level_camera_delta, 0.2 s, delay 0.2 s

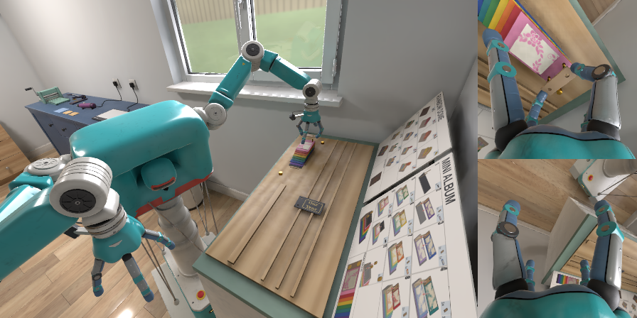R -258 403 254, -1 100 0, 80 1 60, 126, tips 0 -73 123, 72 0 123, 0 72 123, -72 0 123. L 265 531 933, -1 100 0, -84 -1 55, 55, tips 0 35 123, 90 0 114, 0 -33 123, -91 0 113. Base. Camera 611, -7 56 83, 99 13 0

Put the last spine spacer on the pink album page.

R500500500 L503500506500499499485t500498500i503500497m500504499r497500497 B500500500
